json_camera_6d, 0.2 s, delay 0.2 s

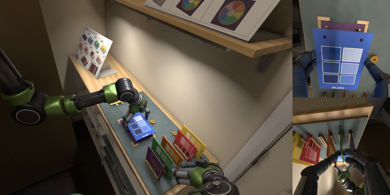R 120 247 542, -43 21 88, -84 25 -47, 16, tips 0 -17 145, 12 16 147, -12 16 146. L -51 126 794, -11 79 61, 84 -26 48, 103, tips 0 61 145, 12 -60 146, -12 -60 146. Camera 1527, 11 -79 -61
{"right": {"position": [0.120, 0.247, 0.542], "rotation": [0.318, 0.946, -0.065, -0.844, 0.251, -0.475], "gripper": 0.016, "thumb": [0.000, -0.017, 0.145], "index": [0.012, 0.016, 0.147], "middle": [-0.012, 0.016, 0.146]}, "left": {"position": [-0.051, 0.126, 0.794], "rotation": [-0.530, -0.564, 0.633, 0.841, -0.255, 0.476], "gripper": 0.103, "thumb": [0.000, 0.061, 0.145], "index": [0.012, -0.060, 0.146], "middle": [-0.012, -0.060, 0.146]}}

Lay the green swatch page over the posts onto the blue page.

{"right": {"position": [0.104, 0.253, 0.573], "rotation": [0.322, 0.945, -0.062, -0.839, 0.255, -0.480], "gripper": 0.012, "thumb": [0.000, -0.014, 0.146], "index": [0.012, 0.011, 0.147], "middle": [-0.012, 0.013, 0.147]}, "left": {"position": [-0.062, 0.124, 0.812], "rotation": [-0.533, -0.536, 0.655, 0.843, -0.265, 0.469], "gripper": 0.088, "thumb": [0.000, 0.046, 0.147], "index": [0.012, -0.048, 0.148], "middle": [-0.012, -0.048, 0.148]}}
